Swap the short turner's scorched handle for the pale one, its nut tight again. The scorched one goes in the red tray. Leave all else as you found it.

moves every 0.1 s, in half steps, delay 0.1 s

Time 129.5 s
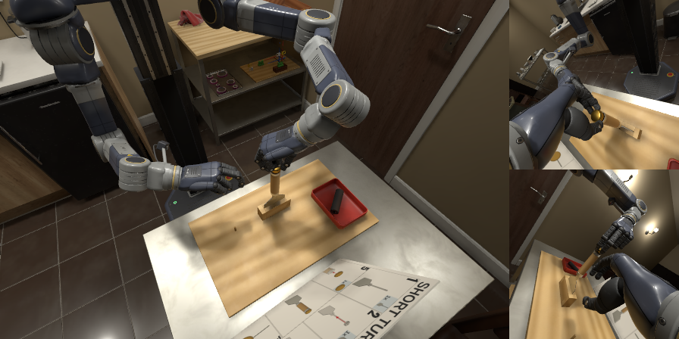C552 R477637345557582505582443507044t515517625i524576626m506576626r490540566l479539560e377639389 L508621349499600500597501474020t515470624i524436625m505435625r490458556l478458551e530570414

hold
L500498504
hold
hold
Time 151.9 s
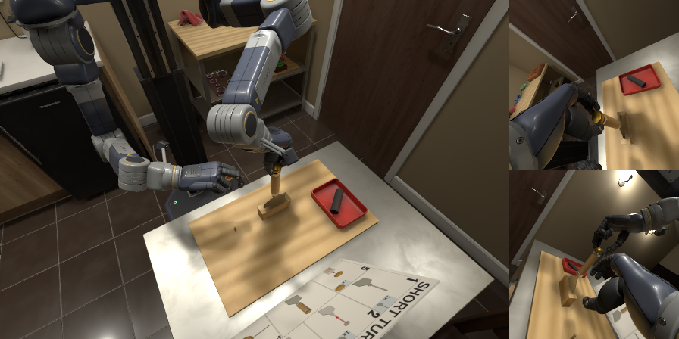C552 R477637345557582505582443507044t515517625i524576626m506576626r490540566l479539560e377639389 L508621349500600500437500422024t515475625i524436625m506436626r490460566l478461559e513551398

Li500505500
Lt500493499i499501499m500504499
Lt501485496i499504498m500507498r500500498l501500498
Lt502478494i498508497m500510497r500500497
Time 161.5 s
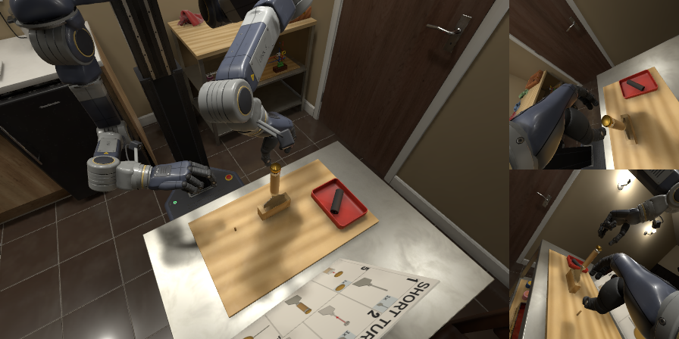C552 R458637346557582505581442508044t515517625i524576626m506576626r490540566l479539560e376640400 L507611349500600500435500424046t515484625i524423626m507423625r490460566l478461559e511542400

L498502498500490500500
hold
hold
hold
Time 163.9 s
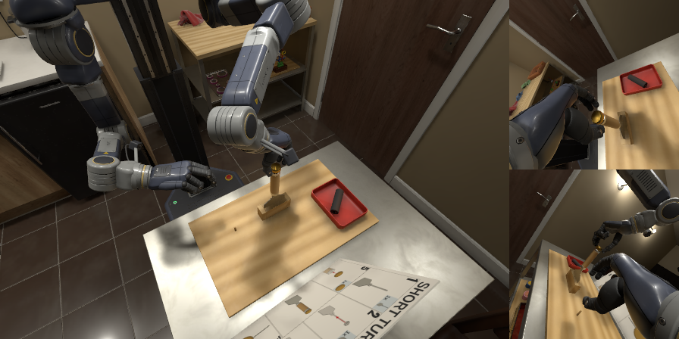C552 R458637346557582505581442508044t515517625i524576626m506576626r490540566l479539560e376640400 L507622349500600500438500421036t515479624i524428625m507428625r490459566l479461559e511547398

Li500505500m500504500
Lt500496500i500505500m500504500
Lt500497500i500505500m500504500
Lt500501500i500505500m500504500
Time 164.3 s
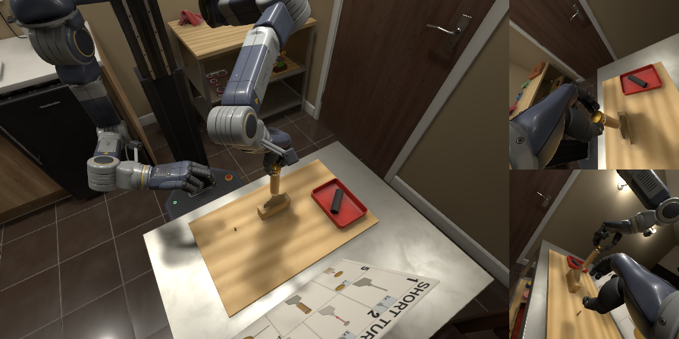C552 R458637346557582505581442508044t515517625i524576626m506576626r490540566l479539560e376640400 L507622349500600500438500421025t515474624i524434625m507433625r490459566l479461559e511547398

Li500505500m500504500
Li500501500m500504500
Lm500505500
Lm500502500
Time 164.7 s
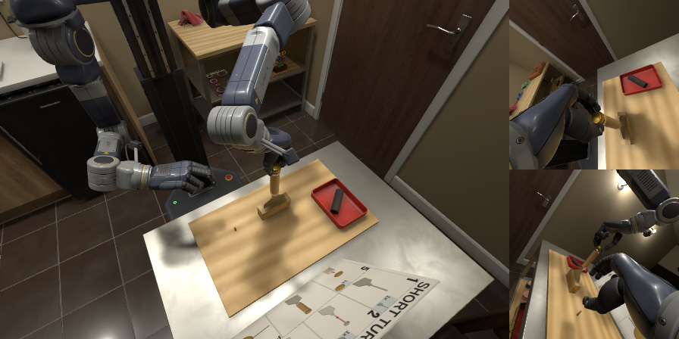C552 R458637346557582505581442508044t515517625i524576626m506576626r490540566l479539560e376640400 L508622350500600500439500421024t515476624i524437626m507437625r490459566l479461559e511547398

Lt501491499i499506499m500502499r500500499
Lt501484497i499509498m499505498r500500497l500500497
L498500502498502500500t501490498i499506498m499503498l501500497
L498500502500520500500t501489498i499507498m500505498r500500497
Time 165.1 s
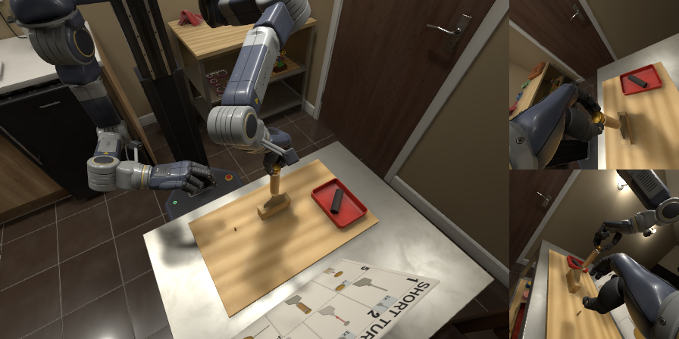C552 R458637346557582505581442508044t515517625i524576626m506576626r490540566l479539560e376640400 L507622349500600500438500422021t515474624i524438626m506437625r490459564l479461557e511547398

L498498502500540500500t501488496i499508497m500506497r500500497l501499498
L498498502500552500500t501486496l500500498
L498498502500556500500t499487496r500500497l500500498e510474517
L498498502500550500500t497486496i498509497m500505498r500500497l500500498
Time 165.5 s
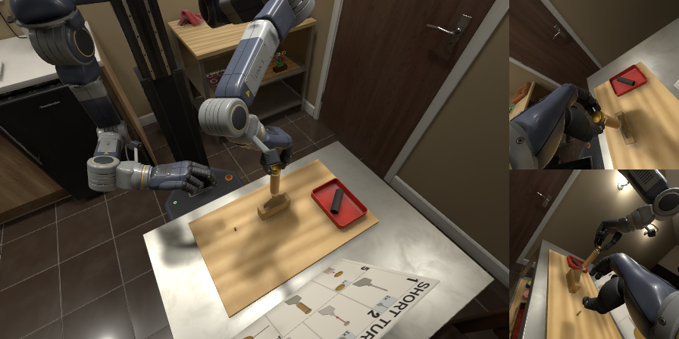C552 R458637346557582505581442508044t515517625i524576626m506576626r490540566l479539560e376640400 L507622349500600500415500448020t519473624i524437625m506439624r490460561l479460555e513543401

L498498502500540500500t496484496i498511497m500506498l500499498
L498498502500524500500t495482494i498512496r500499497l500499498
Lt495481494i498513496m500507497l500499498
hold
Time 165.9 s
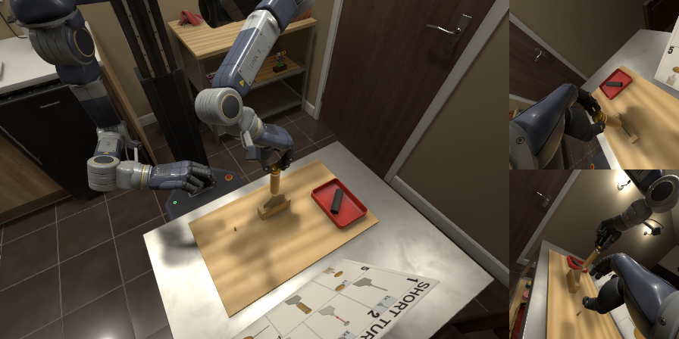C552 R458637346557582505581442508044t515517625i524576626m506576626r490540566l479539560e376640400 L507622349500600500406500465019t519473624i524437626m506439624r490459557l478459552e515541403

Lt494482494r499499499l500499499
hold
Le512518503
Lt493482494r500499499e523540504
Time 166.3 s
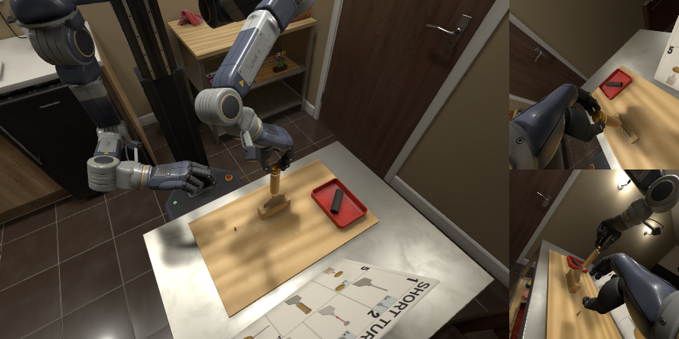C552 R458637346557582505581442508044t515517625i524576626m506576626r490540566l479539560e376640400 L507622349500600500406500465019t518473624i524437626m506439624r490458557l478458551e516542403

Le525548505
Le523556504
Le521560504
Lt496489497i499507498m500504499e515546504
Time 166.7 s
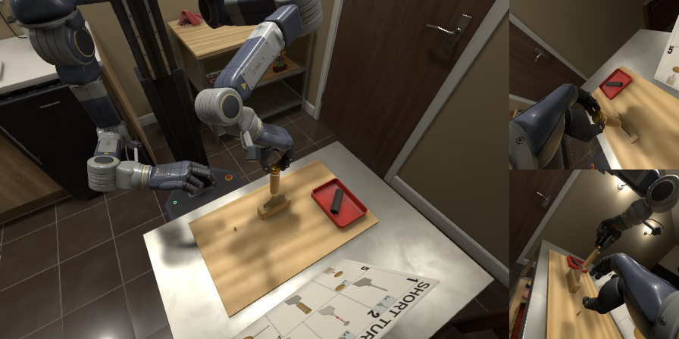C552 R458637346557582505581442508044t515517625i524576626m506576626r490540566l479539560e376640400 L507622349500600500406500465019t517473624i524438626m506439624r490457556l478458551e521554404

L500498502498502500500t499498500i500501500m500501500
Lt500501500i500499500m500499500
L498498502500502500500t500502500i500498500m500497500
L498496502t500503500i500497500m500496500
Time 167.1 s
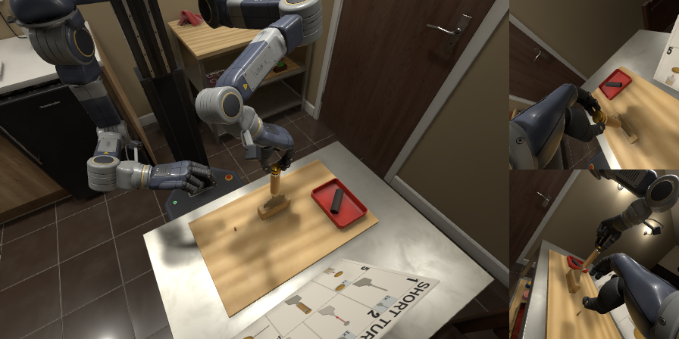C552 R458637346557582505581442508044t515517625i524576626m506576626r490540566l479539560e376640400 L507622349500600500406500466024t518475624i524435626m506438625r490457556l478458551e522556405

L498488502t499506500i500492500m500491500r500501501l500501501
L498474502t498513500i500483499m500484500r500503503l500500503
L498456502t498514500i500483499m500482500r500502506l500501503
L503442508500506500500t498509500l501502506
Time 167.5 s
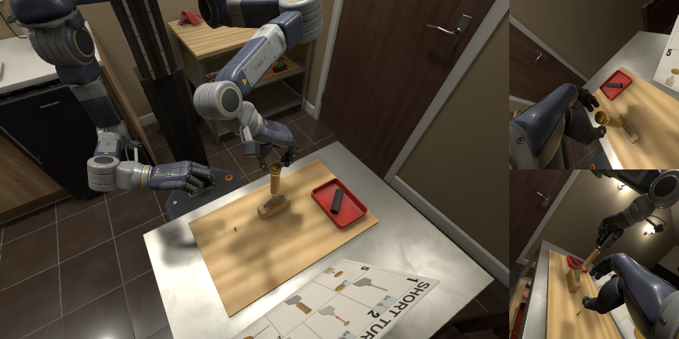C552 R458637346557582505581442508044t515517625i524576626m506576626r490540566l479539560e376640400 L507616349500600500406500466051t516487624i524420625m506422625r490460559l478459553e522554405

L515436523500522500500t499504500r500500503
L526442539500540500500r500500502l500500503
L540462554500558500500r500500502l500500502e554458591
L545478564500568500500r500500502e563474616
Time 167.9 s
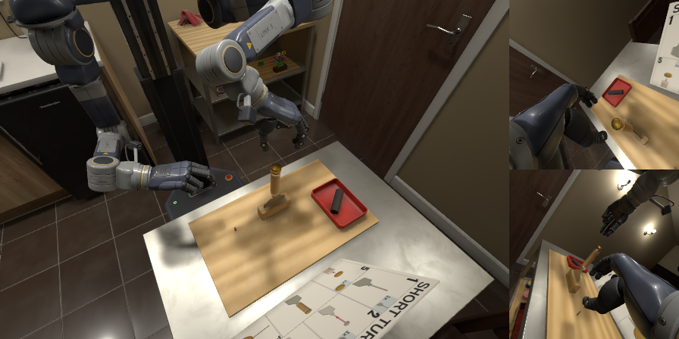C552 R458637346557582505581442508044t515517625i524576626m506576626r490540566l479539560e376640400 L513605356500600500400500494060t515491624i524416625m506416625r490460563l478460558e530545418

L545484565500572500500r500500502e566518630
L543484562500570500500r500500502l501500501e561550636
L542486556500564500500e542554632
L535486548500558500500e526548624
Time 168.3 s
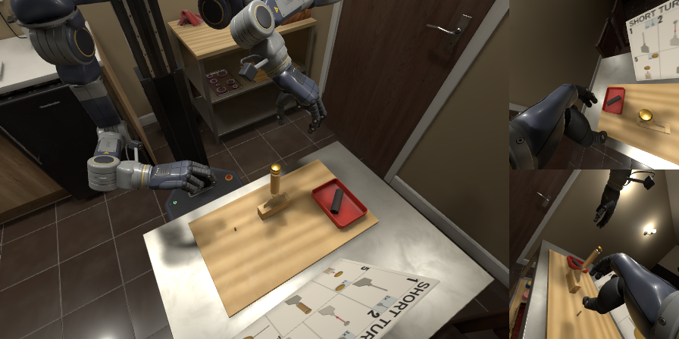C552 R458637346557582505581442508044t515517625i524576626m506576626r490540566l479539560e376640400 L523602370500600500410500544060t515491624i524416625m506416625r490460566l479461560e542552447

L529488543500550500500e512544609
L524490538500540498500e502530592
L519492530500532500500
L514494521500524500500
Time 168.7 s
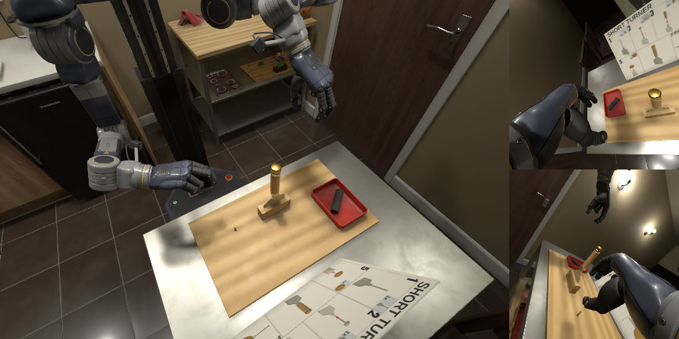C552 R458637346557582505581442508044t515517625i524576626m506576626r490540566l479539560e376640400 L529599378500600499429500571060t515491624i524416625m506416625r490460566l479461560e543559468

L509496513500516500500
L503498510500510500500
hold
hold
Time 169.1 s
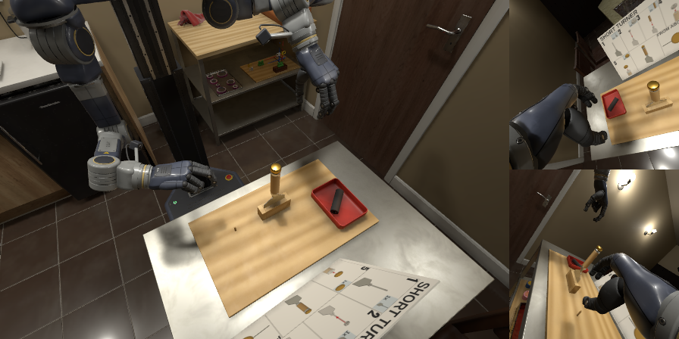C552 R459637346557582505581443508044t515517625i524576626m506576626r490540566l479539560e376640400 L531599380500600499435501576060t515491624i524416625m506416625r490460566l479461560e543561473

hold
hold
hold
L496498500
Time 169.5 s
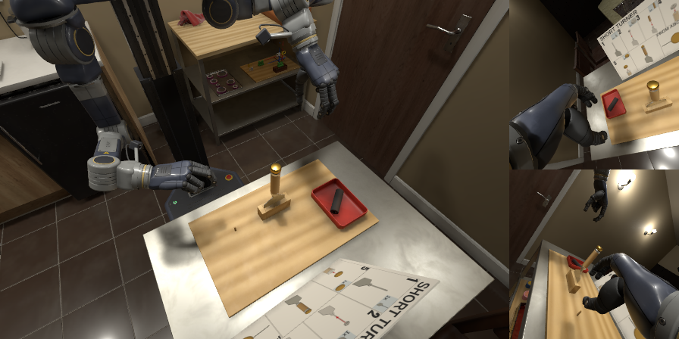C552 R458637346557582505581443508044t515517625i524576626m506576626r490540566l479539560e376640400 L531599380500600499435500576060t515491624i524416625m506416625r490460566l479461560e543561473

hold
hold
hold
hold
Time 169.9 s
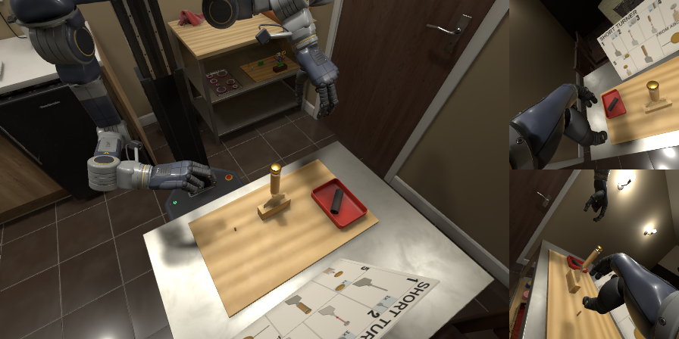C552 R458637346557582505581443508044t515517625i524576626m506576626r490540566l479539560e376640400 L530599380500600499435500576060t515491624i524416625m506416625r490460566l479461560e543561473

hold
hold
hold
hold
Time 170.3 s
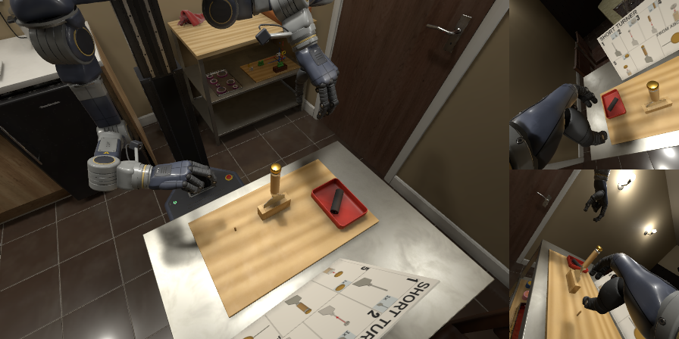C552 R458637346557582505581443508044t515517625i524576626m506576626r490540566l479539560e376640400 L530599380500600499435500576060t515491624i524416625m506416625r490460566l479461560e543561473

hold
hold
hold
hold
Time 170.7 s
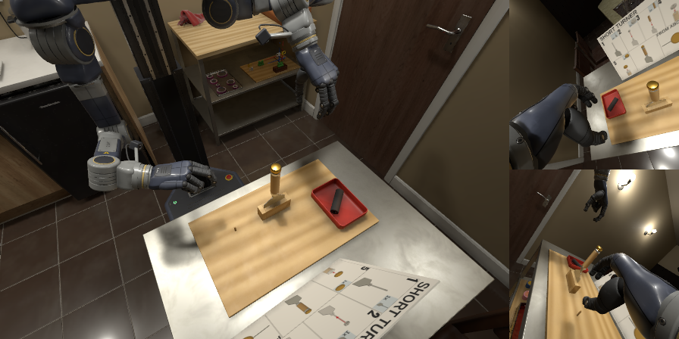C552 R458637346557582505581443508044t515517625i524576626m506576626r490540566l479539560e376640400 L530599380500600499435500576060t515491624i524416625m506416625r490460566l479461560e543561473

hold
hold
hold
hold
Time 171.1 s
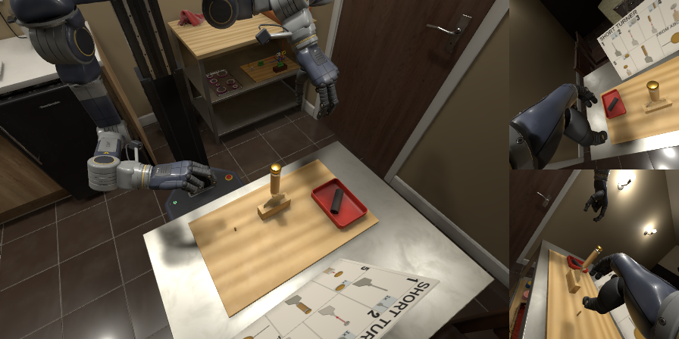C552 R458637346557582505581443508044t515517625i524576626m506576626r490540566l479539560e376640400 L530599380500600499435500576060t515491624i524416625m506416625r490460566l479461560e543561473

done
